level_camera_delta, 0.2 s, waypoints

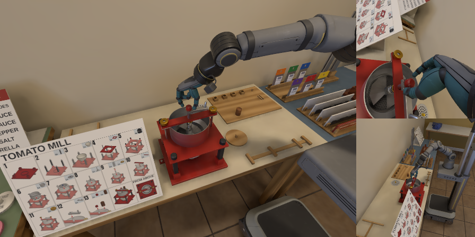R 12 355 445, 4 100 -2, -89 4 45, 19, tips 13 17 105, 13 61 106, 5 37 57. Base. Camera 1409, -4 68 73, 100 6 0

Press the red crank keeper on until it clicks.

R501488500500500500501t500499500i500500500m500500505 B500500500
